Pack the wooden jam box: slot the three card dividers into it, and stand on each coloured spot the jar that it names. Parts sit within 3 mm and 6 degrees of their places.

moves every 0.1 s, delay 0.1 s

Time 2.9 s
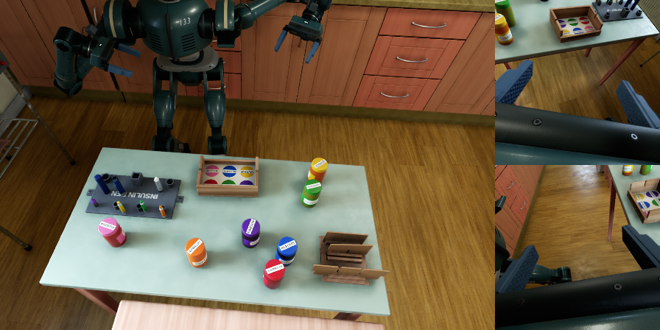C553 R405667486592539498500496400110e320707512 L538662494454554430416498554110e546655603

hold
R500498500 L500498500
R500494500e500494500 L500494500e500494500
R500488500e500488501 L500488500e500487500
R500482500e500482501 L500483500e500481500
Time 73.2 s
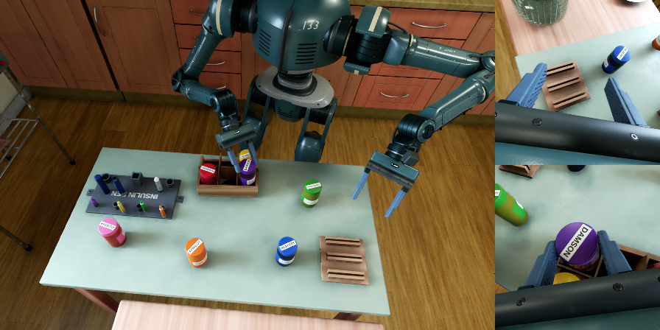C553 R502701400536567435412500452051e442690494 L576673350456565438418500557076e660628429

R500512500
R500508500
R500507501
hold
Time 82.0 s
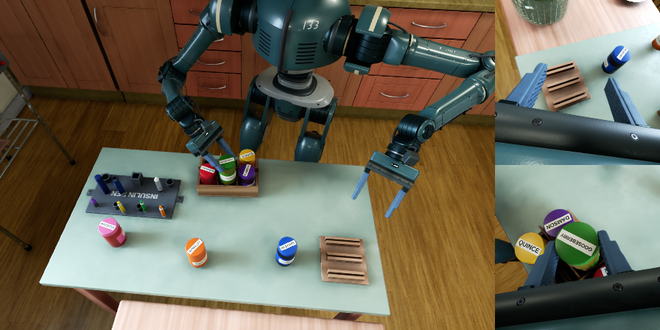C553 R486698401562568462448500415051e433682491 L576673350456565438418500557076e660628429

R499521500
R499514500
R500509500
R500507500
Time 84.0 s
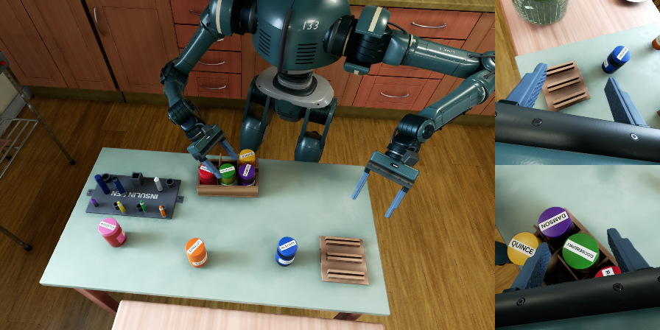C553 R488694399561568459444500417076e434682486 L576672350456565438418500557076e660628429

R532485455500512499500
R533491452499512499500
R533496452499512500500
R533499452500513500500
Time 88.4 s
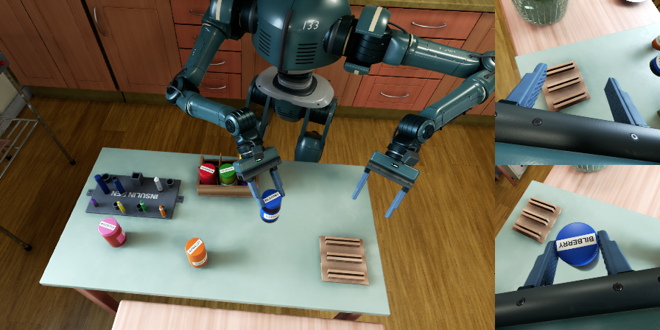C553 R514677364539567437415500447052e445666451 L576673350456565438418500557076e660628429

R470494550500496500500
R469497550500495500500
R469499551500495500500
R470500551500495500500
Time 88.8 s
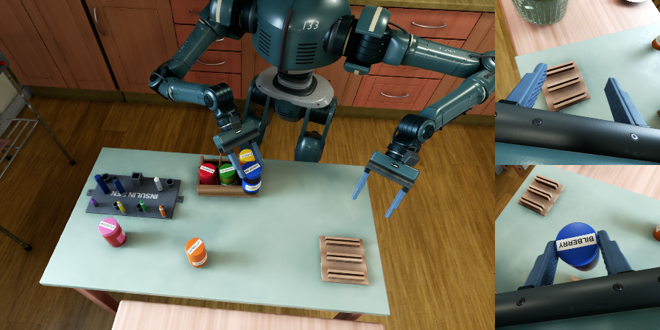C553 R502675384543567440419500442052e429667468 L576673350456565438418500557076e660628429

R469501551500496500500
R469501550500496500500
R470503550500495500500
R469504551500495500500
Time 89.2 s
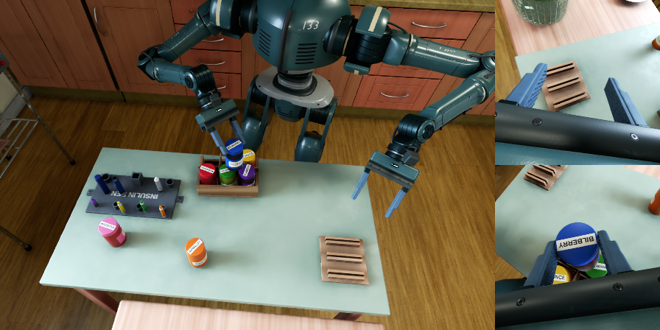C553 R489676405547567443423500437052e417663491 L576673350456565438418500557076e660628429

R469505551500496500500
R472506547500496500500
R475508542500496500500
R481508530500497500500
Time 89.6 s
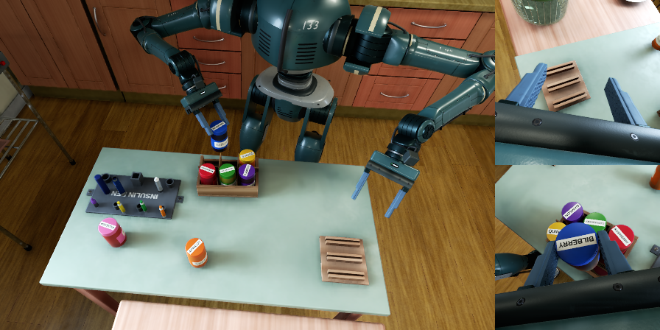C553 R477678425550567445426500432052e411647519 L576672350456565438418500557076e660628429

R488506518
R494504508501499500500
hold
R499500500500500500500
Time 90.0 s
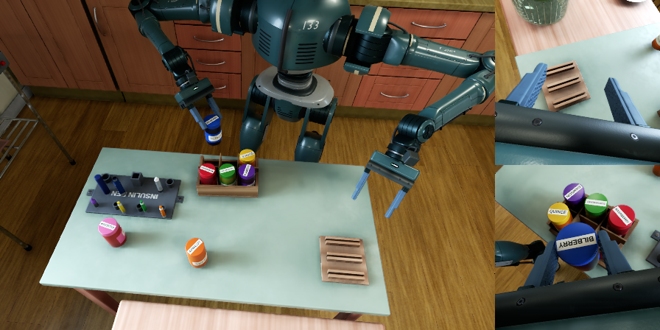C553 R474680429551567447428500431052e410640525 L576673350456565438418500557076e660628429

hold
hold
R504500496
R509500491
R516499484
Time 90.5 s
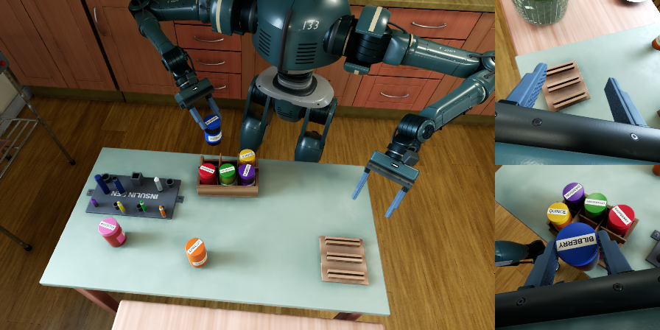C553 R475680428551567447427500431052e411643523 L576672350456565438418500557076e660628429

R521500479
R522502477
R519505480
R514508485
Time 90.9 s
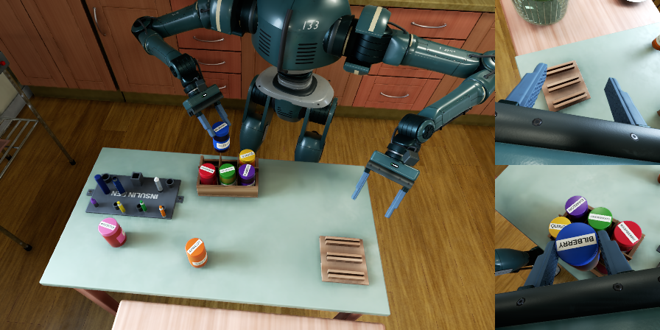C553 R482681421551567447428500431052e412655512 L576673350456565438418500557076e660628429

R509510491
R505512495
R502514498
R501515499
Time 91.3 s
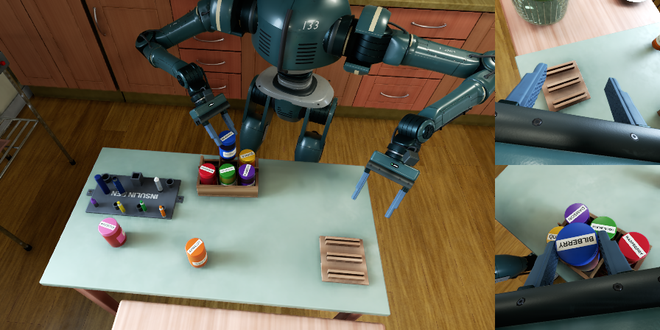C553 R487686416551567446427500431052e415662506 L576673350456565438418500557076e660628429

R500516500
R500520501
R500525501
R499527500
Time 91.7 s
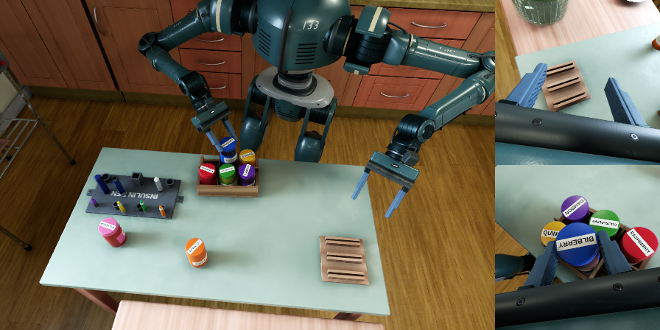C553 R487694416551567446428500431052e417665508 L576673350456565438418500557076e660628429

R500526500
R500520500
R500513500
R499509501e500499500
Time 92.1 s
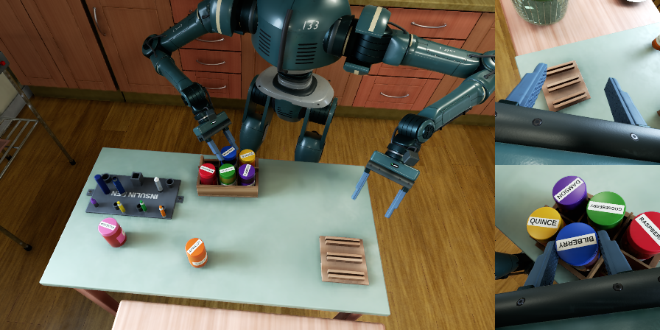C553 R487704416551567446427500431052e419667510 L576673350456565438418500557076e660628429

R499507500
R499503500
hold
R500502501
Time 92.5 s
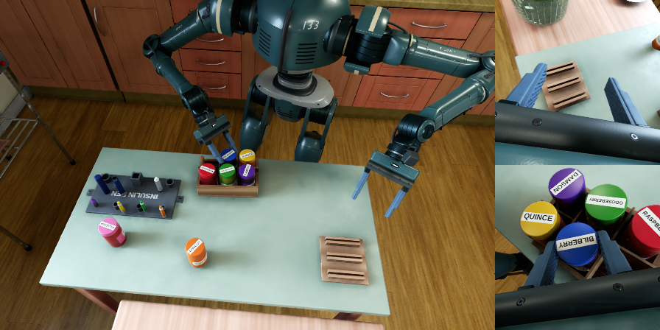C553 R487706416551567446427500431052e419667510 L576673350456565438418500557076e660628429

hold
R500502500501500500510
hold
hold
hold
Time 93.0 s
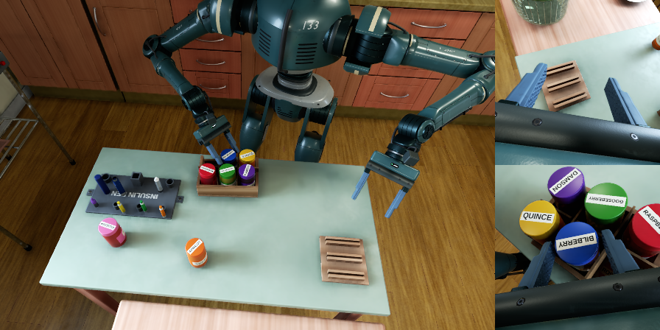C553 R487706416551567447427501431062e419667509 L576673350456565438418500557076e660628429

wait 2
R500494500
R500485500500500500514
R497471498500503500500
R491462493500506500500
